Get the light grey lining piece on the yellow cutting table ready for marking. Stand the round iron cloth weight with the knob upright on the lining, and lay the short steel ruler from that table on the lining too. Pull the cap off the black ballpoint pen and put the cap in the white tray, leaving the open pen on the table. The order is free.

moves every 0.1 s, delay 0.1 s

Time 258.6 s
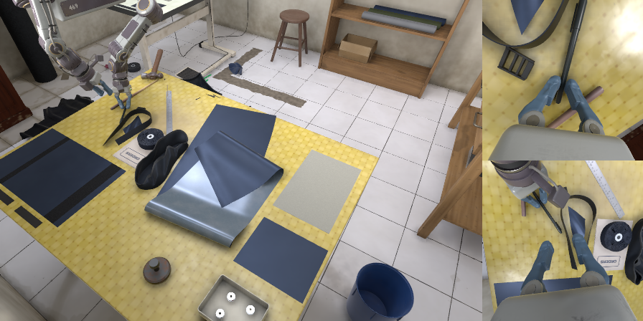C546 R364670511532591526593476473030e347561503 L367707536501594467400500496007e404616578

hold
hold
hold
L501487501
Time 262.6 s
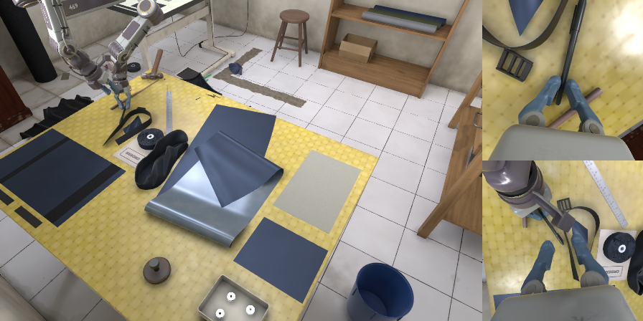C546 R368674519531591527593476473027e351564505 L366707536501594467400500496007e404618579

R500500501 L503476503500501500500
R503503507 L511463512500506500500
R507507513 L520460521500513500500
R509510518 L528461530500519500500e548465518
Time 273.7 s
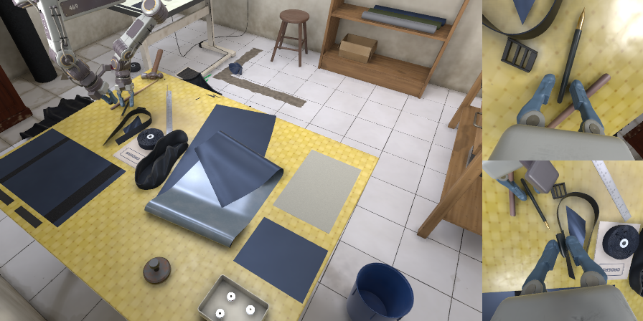C546 R368680510531591527593477472011e350570501 L368706541498594467400500504024e410616581

R478503470503539513500 L513466510500498500500
R472504462503550516500 L526465520501497500500
R469504457503557516500 L539474530501495500500e541480524
R467504455503560515500 L547485537501494500500
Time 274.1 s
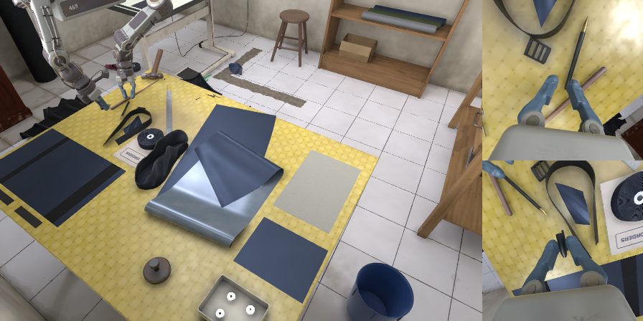C546 R359681497525596514565494424011e345569497 L376695547500595468400500501011e419609584

R466504454502561513500 L551494540501493500500
R466505454500562511500 L553497542501493500500
R466505454499563508500 L553499543501493500500e539486551
R466504454498564506500 L553499543501493500500
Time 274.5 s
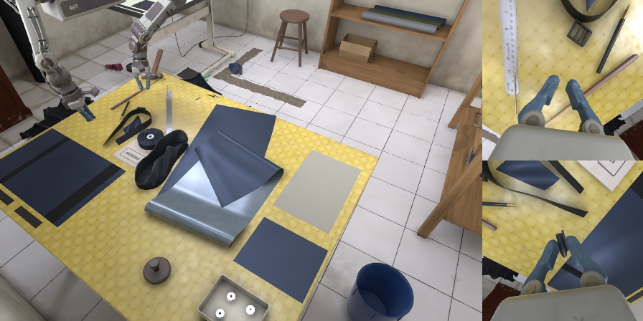C546 R350683483519598501510499400011e338568492 L391694559502595468400500494011e432604598

R466504454496564503500 L553499543500493500500
R466504454495563501500 L551499541500493500500
R466504454494563499500 L543499535500494500500
R466504454493563496500 L533499527
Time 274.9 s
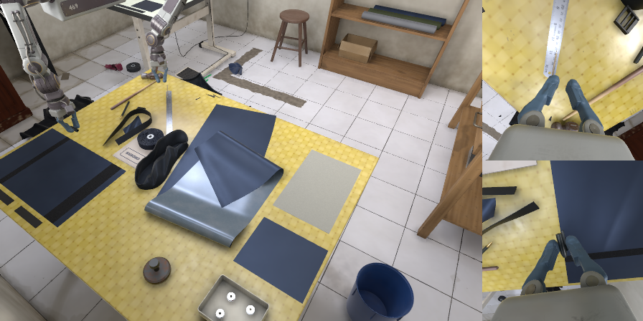C546 R338684466511598484435494424011e330570488 L409694574504595469401500486011e441599616

R466503454491562494500 L520499516500497500500e506495526
R467503456490560492500 L511500508
R472503462491552492500
R477502470492541492500 L501500501
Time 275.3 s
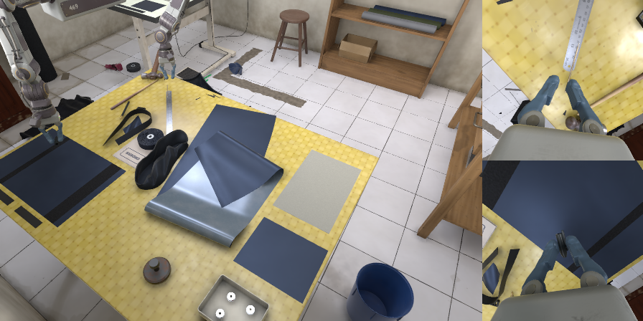C546 R328685452503595470402497479011e321573484 L413693577505595469401500484011e442598623

R486501481495525495500
R493500490497513497500
hold
hold
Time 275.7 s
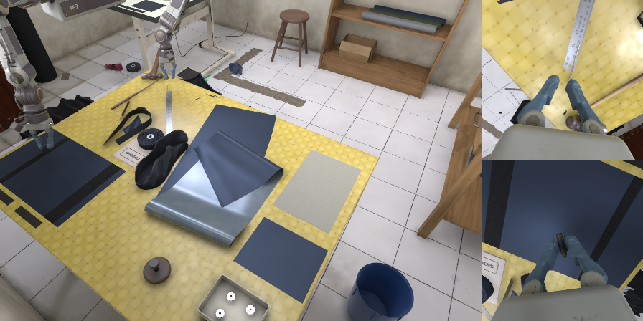C546 R325685449501594466400500496011e318575483 L413693577505595469401500484011e442598623

hold
hold
L501511495
L502521489
L502528485
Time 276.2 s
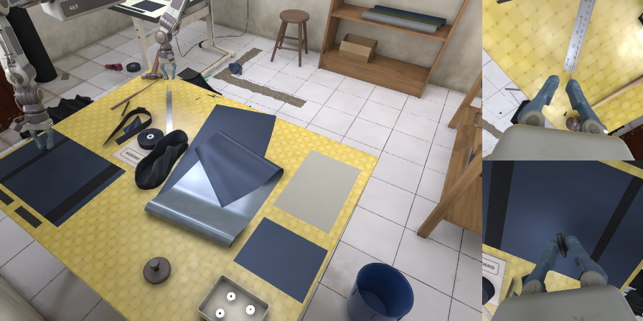C546 R325685449501594466400500496011e318575483 L413696576505595469401500484011e442599621

R500500500 L502529485
L501526489
L500521494
L496513497
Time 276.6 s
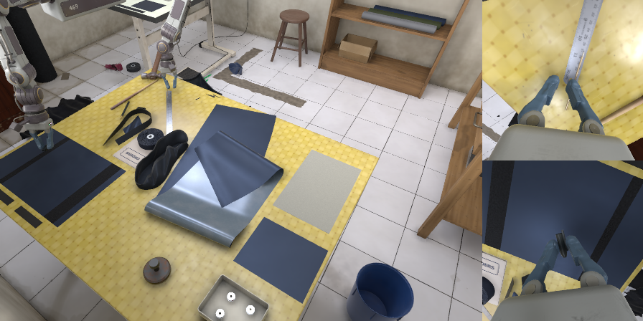C546 R325685449501594466400500496011e318575483 L414705572505595469401500484011e439605616

L491506498
L487502498
L485500498
L485500498
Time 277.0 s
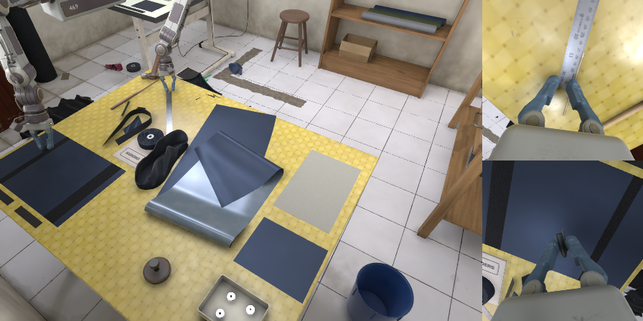C546 R326685449501594466400500496011e318575483 L410707571505595469401500484011e438608614

L486498498500499500526
L492490496e500498499
L499480492500500500500
L509474479
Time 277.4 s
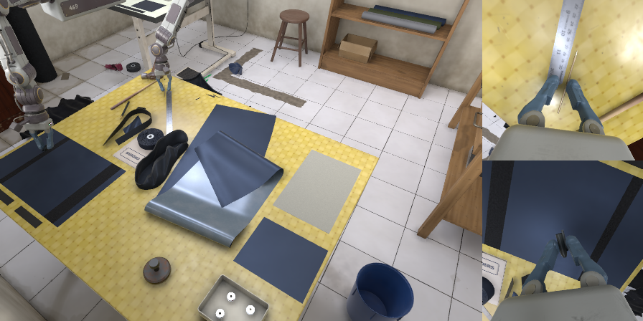C546 R325685449501594466400500496011e318575483 L407703569505595469401500483022e438607613

L514475466
L513480461
L511485466
L507490479
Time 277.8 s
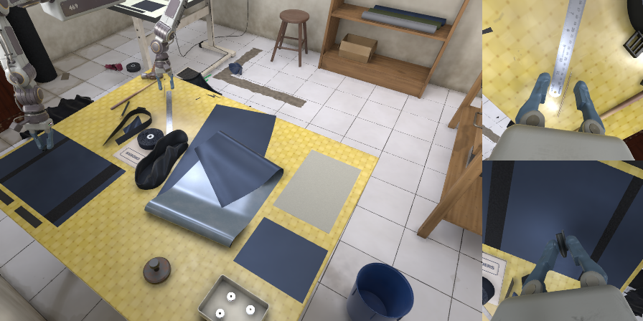C546 R325685449501594466400500496011e318575483 L412696558505595469401500484037e438602608

L504495489
hold
hold
L500500500
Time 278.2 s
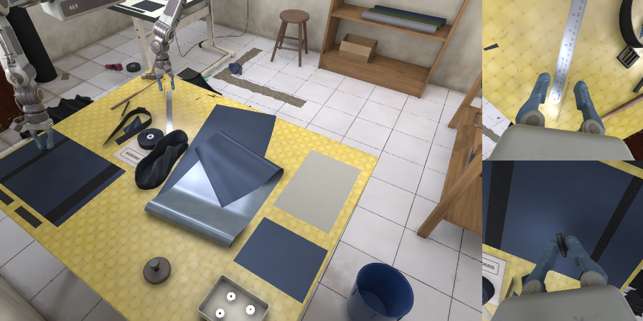C546 R325685449502594466400500496011e318575483 L412696557505595469401500484037e437601606

hold
L501502493500500500474
L503505479
L506509461e485511476
L508512446e477515467
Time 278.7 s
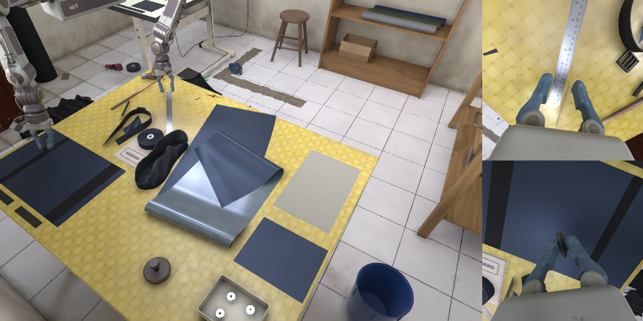C546 R325685449501594466400500496011e318575483 L413697551505595469401500484022e435602602

L509515440
L508519443
L506521456
L503522474
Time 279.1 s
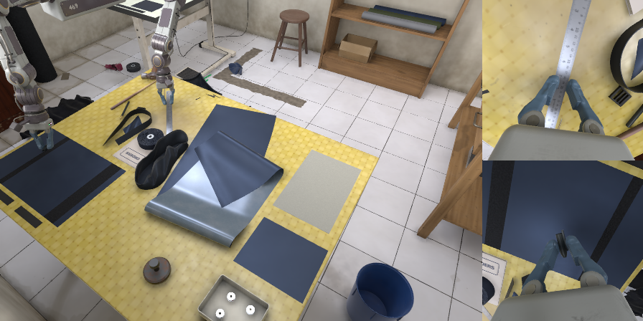C546 R325685449501594466400500496011e318575483 L416703533505595469401500484011e425608591

L503518495
L505511515
L509505531
L512503545
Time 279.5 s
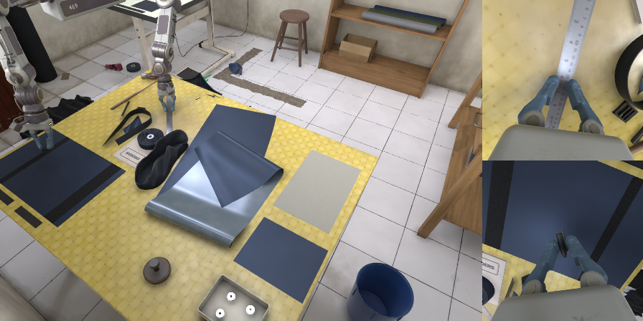C546 R325685449502594466400500496011e318575483 L418707534505595469401500484011e425611591

L513503553e530494538
L513503557
L513503558
L514502558
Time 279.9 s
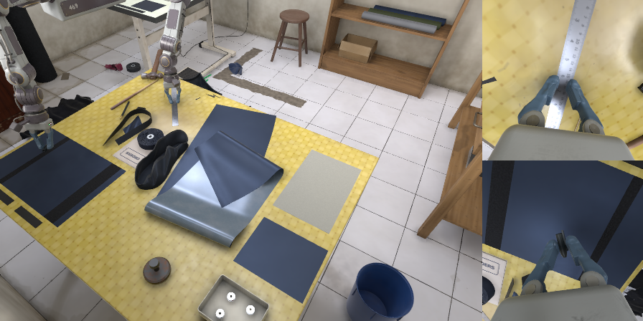C546 R326685449502594466400500496011e318575483 L422707554505595468401500484011e434608604

L514502558
L514502558
L513502558e514493547
L513502558
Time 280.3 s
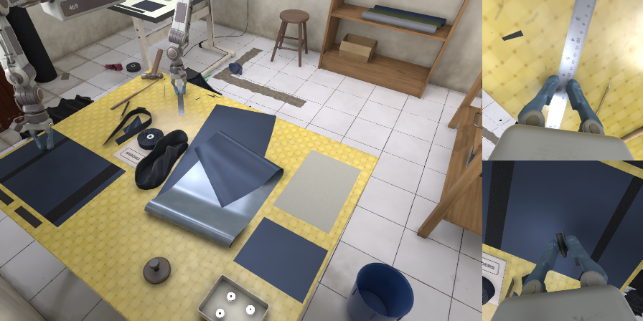C546 R326685449502594466400500496011e318575483 L427707572505595468401500484011e440605618

L512502553
L510503545
L507497535501500500526
L503486527
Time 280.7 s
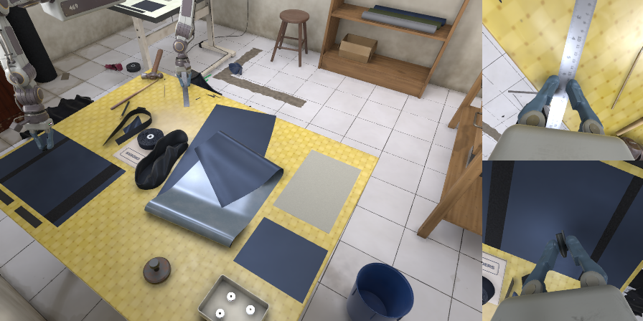C546 R325685449502594466400500496011e318575483 L430707586505595469401500484012e442602630

L498482529
L493485540
L490493548500500500500
L490498547e493495545
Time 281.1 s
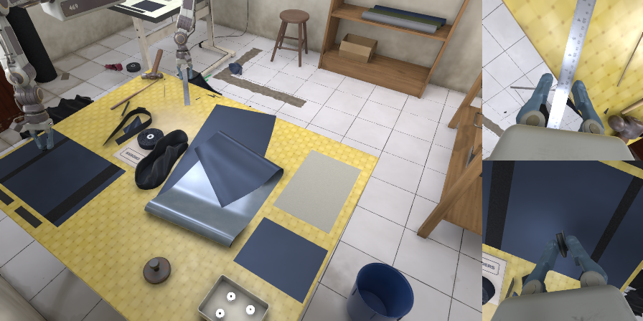C546 R326685449502594466400500496011e318575483 L428702596505595469401500484037e442598642

L493499535
L496500520
hold
L499500502
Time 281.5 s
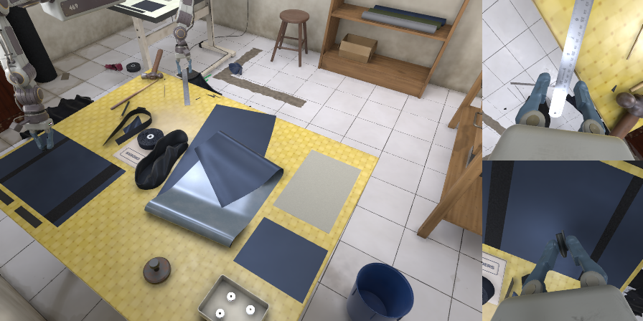C546 R325685449502594466400500496011e318575483 L426702605505595469401500484037e440597650

hold
hold
L498507502500500500495
L496514503
L496519504
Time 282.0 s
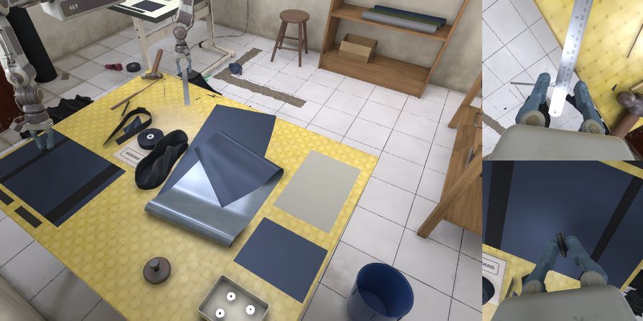C546 R326685449501594466400500496011e318575483 L425704606505595469401500484036e440599649

L497518502
L499512501
L499506500500499500500
hold
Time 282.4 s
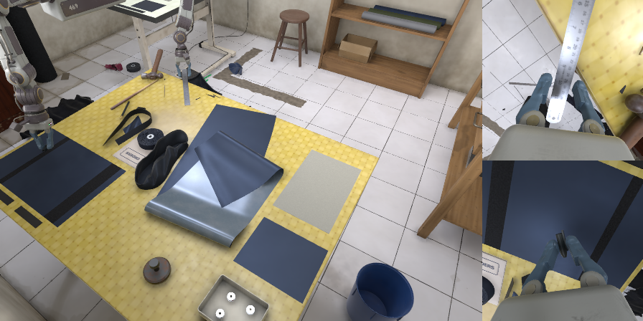C546 R325685449501594466400500496011e318575483 L425708606505595469401500484032e440602647

L500501500500500500467
hold
hold
hold
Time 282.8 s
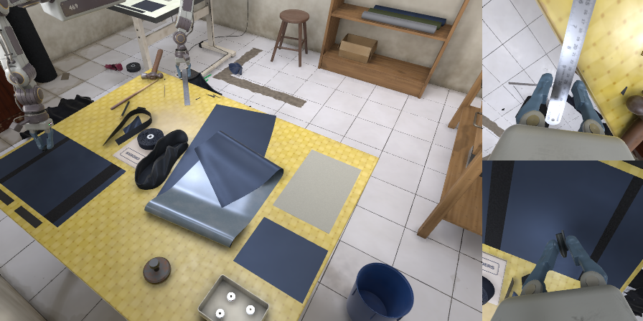C546 R325685449501594466400500496011e318575483 L425709606505595469401500484025e440602647

hold
hold
hold
hold
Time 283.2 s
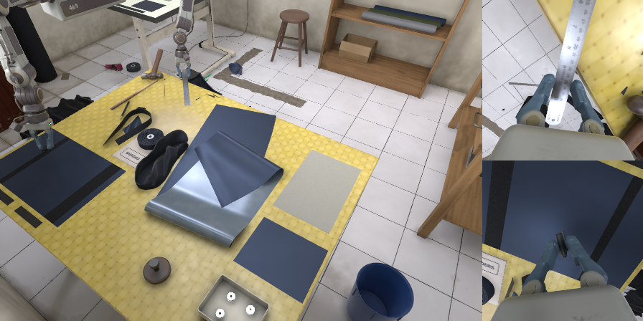C546 R325685449501594466400500496011e318575483 L425709606505595469401500484024e440602647

L500498500
L500489500
L500478500
L499464498
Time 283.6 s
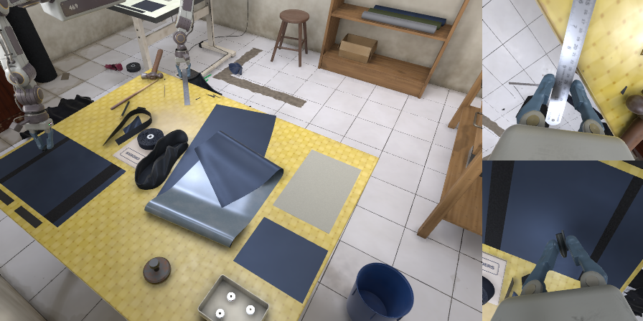C546 R325685449502594466400500496011e318575483 L425706606505595469401500484024e440600648

L496454494e496472525
L489454480500503500500
L481460466499507500500
L474471453499510500500
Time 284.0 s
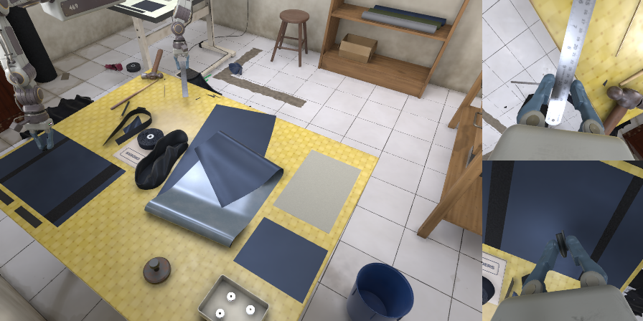C546 R325686449501594466400500496011e318575483 L423693603505595469401500485024e440592652

L470480446499511500500
L468486444499511500500
L468489443499511500500e501500429
L469490446499511500500e497500435
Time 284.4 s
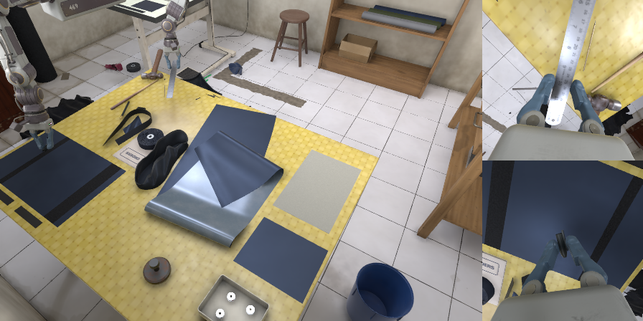C546 R325685449501594466400500496011e318575483 L414686586501595468400500497024e443590631

L471491450499510500500
L476493460499508500500
L482494470499506500500
L490496482499504501500
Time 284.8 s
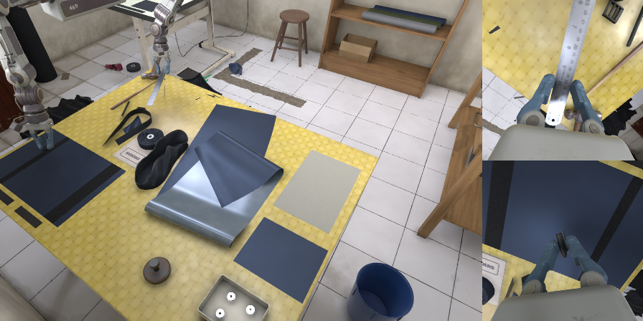C546 R325685449501594466400500496011e318575483 L405684570498595468400500507024e441590614

L495498491
hold
hold
hold
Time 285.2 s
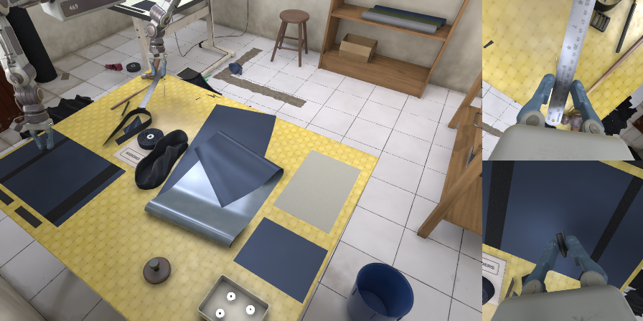C546 R326685449502594466400500496011e318575483 L403683567496594467401500510024e440590612

hold
B501500500
B505500500
B511501500
B517501500
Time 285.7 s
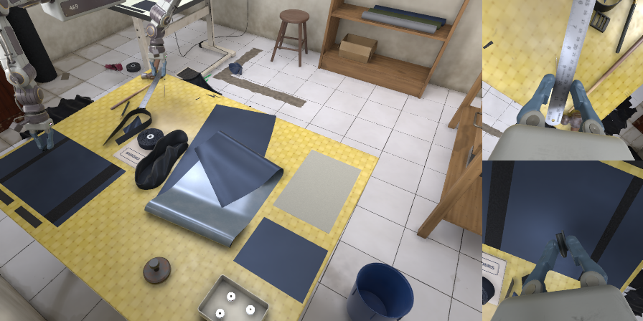C546 R326685448501594466400500496011e319575482 L404683566496594467401499510024e442590610

B523501500
B528501500
B533502501
B538502501
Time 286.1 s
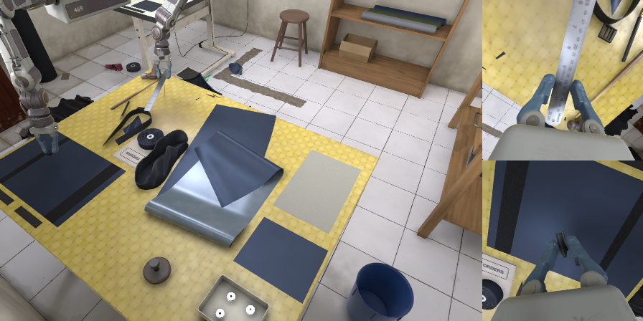C546 R336685440502594466400500496011e329575475 L414683559496594467400499510024e452590603

B543502500
B548502500
B552503500
B556503501
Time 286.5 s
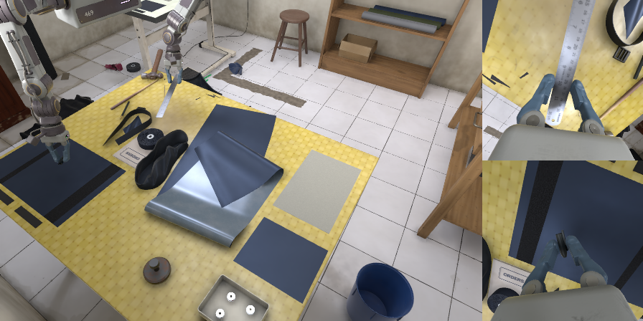C546 R353685428502594466400500496011e345575462 L431683546496594467400500510024e468590591

B560503501
B563503501
B566503500
B568503500
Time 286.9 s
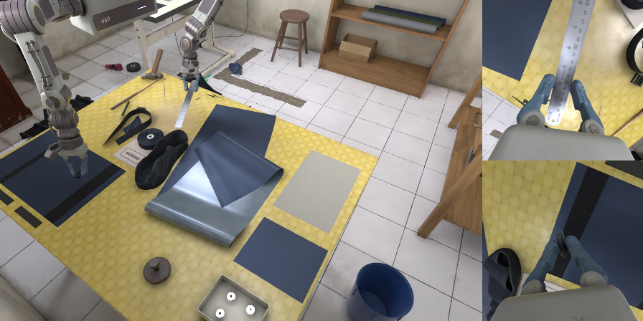C546 R372685413502594466400500495011e367575445 L450683532496594467400500510024e489590574

B570504501
B571504501
B573504501
B574503501
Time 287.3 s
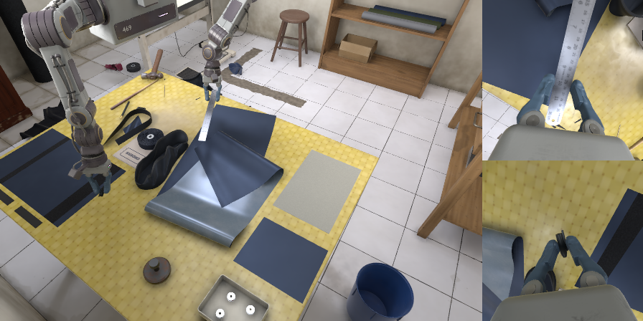C546 R400685392502594466400500495011e392575426 L477683511496594467400500509024e514590556

B574503500
B573504500
B573504501
B572504501
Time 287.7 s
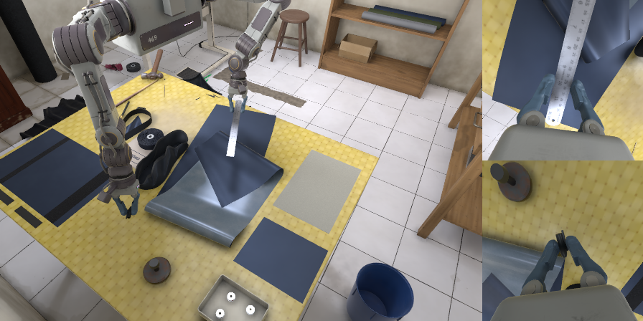C546 R426685373502594466400500495011e418575407 L503683492497594467400500509024e540590537

B570503501
B568503500
B566503500
B563504501
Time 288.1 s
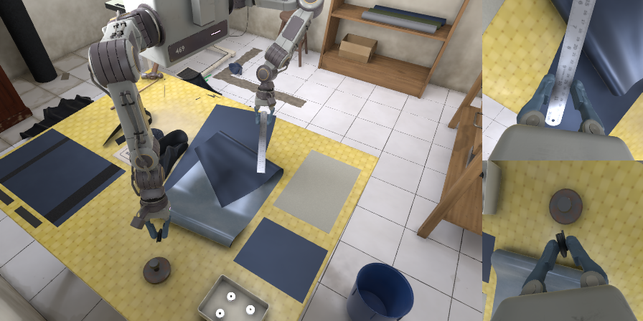C546 R450685355502594466400500495011e442575389 L527683473497594467400500509024e564590518

B560503501
B556503501
B552503500
B548502500
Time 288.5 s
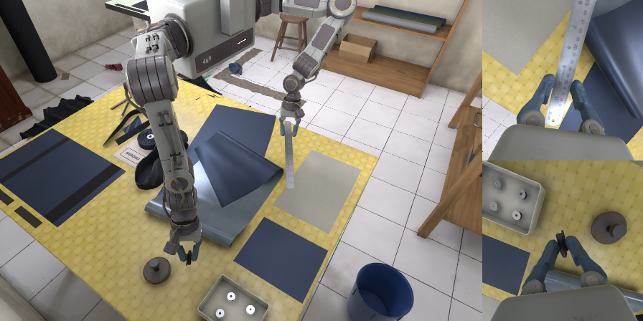C546 R469685341502594466400500495011e462575374 L545683460497594467400500509024e584590504

B544502500
B539502501
B533502501
B528501500
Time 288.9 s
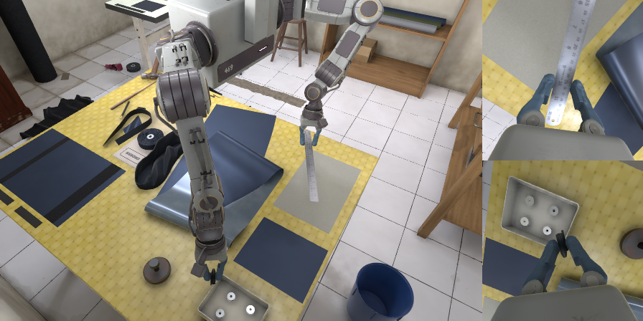C546 R485685329502594466400500494011e476575363 L561683448497594467400500509024e598590494

B523501500
B517501500
B511501500
B506500500
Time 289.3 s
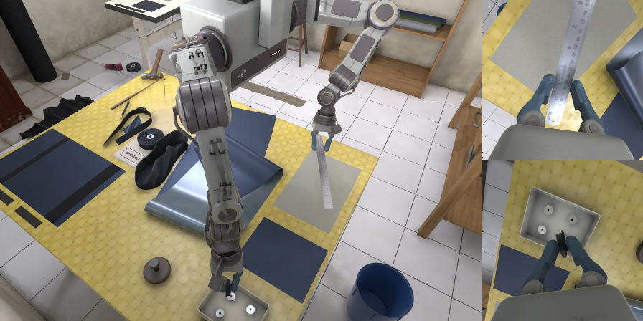C546 R491685325502594466400500494011e483575359 L567683444497594467400500509024e604590489

hold
hold
hold
hold
